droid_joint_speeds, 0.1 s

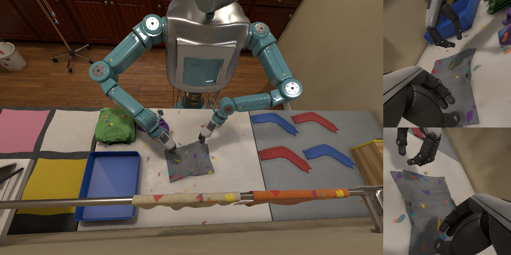R joints 69 50 -76 101 70 -48 1, 514 -170 73, 0 0 -100, 65 76 0, 15, tips 16 33 123, 21 62 124, 4 65 124. L joints 84 30 -100 113 41 -56 58, 451 18 72, 0 0 -100, -77 64 0, 15, tips 16 -33 123, 21 -63 125, 4 -65 125. Torso joints 301. Base. Camera 812 -132 905, -45 9 -89, 2 100 9

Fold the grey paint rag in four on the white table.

[0.01, 0.08, -0.26, 0.13, -0.28, 0.21, 0.36, 0.86, 0.000, 0.000, 0.000, 0.000, 0.000, 0.000, 0.000, -0.011, 0.000, -0.18, -0.16, -0.02, -0.04, -0.35, -0.33, 0.56, 0.88, -0.004, -0.001, 0.009, 0.000, 0.000, 0.000, 0.000, 0.000, 0.000, -0.003, 0.000, 0.000, 0.00]
